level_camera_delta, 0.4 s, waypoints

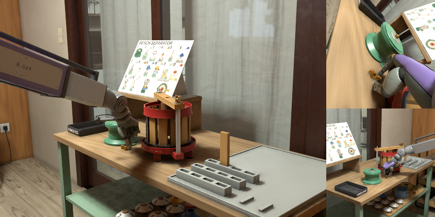R -143 435 1422, 23 97 -1, 3 0 100, 7, tips 15 29 122, 15 68 123, 7 35 82, -8 30 74, -18 32 68. Base. Camera 456, 0 20 98, 100 2 0

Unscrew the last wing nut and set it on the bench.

R500497500500500500501t500500500i500499500m500501504r500501503l500500504
